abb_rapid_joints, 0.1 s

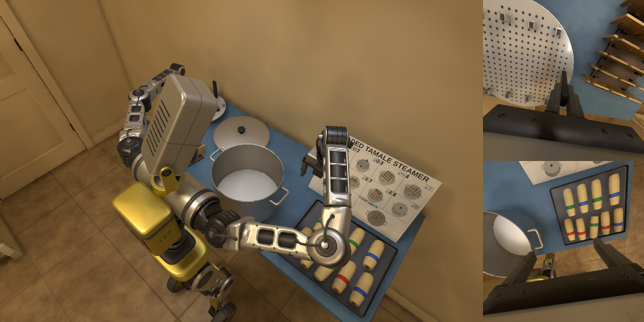R joints 143 65 -118 102 -65 106 -144, 377 -339 353, 0 0 -100, 0 -100 0, 110. L joints 88 54 -96 40 95 -85 -104, 513 542 125, 0 0 -100, -100 0 0, 12. Torso joints 471. Base. Camera -181 -513 1109, 47 43 -77, 66 -75 -2
T_ROB_R: MoveAbsJ [142.9,65.1,-117.6,102.4,-64.9,106.0,-144.3], vmax, fine, tool0;
T_ROB_R: g_MoveTo 110.0;
T_ROB_L: MoveAbsJ [88.5,54.3,-95.7,40.5,94.5,-84.9,-103.9], vmax, fine, tool0;
T_ROB_L: g_MoveTo 11.8;
Set_torso [471.2];
Set_base [0.0,0.0,0.0];

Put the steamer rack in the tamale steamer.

T_ROB_R: MoveAbsJ [143.0,65.3,-117.6,102.5,-64.9,106.1,-144.3], vmax, fine, tool0;
T_ROB_L: MoveAbsJ [91.5,55.2,-95.1,42.2,93.3,-88.1,-103.0], vmax, fine, tool0;
T_ROB_L: g_MoveTo 0.2;
